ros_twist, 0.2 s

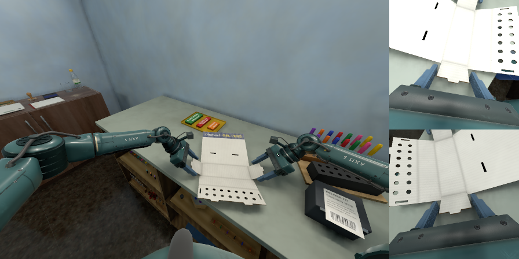R 446 -304 28, 11 62 -77, 98 -18 -1, 77. L 495 -37 25, -11 -62 -78, -99 17 0, 77. Base. Head -4 36. Camera 117 -7 494, 81 -6 -58, -8 -100 0

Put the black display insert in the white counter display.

right_twist: {linear: {x: -0.015, y: -0.083, z: 0.105}, angular: {x: -0.02, y: 0.00, z: 0.00}}
right_gripper: {position: 0.077}
left_twist: {linear: {x: 0.006, y: 0.072, z: 0.106}, angular: {x: 0.04, y: -0.05, z: -0.04}}
left_gripper: {position: 0.077}
cmd_vel: {linear: {x: 0.000, y: 0.000}, angular: {z: 0.00}}
head: {pan: 0.00, tilt: 0.00}
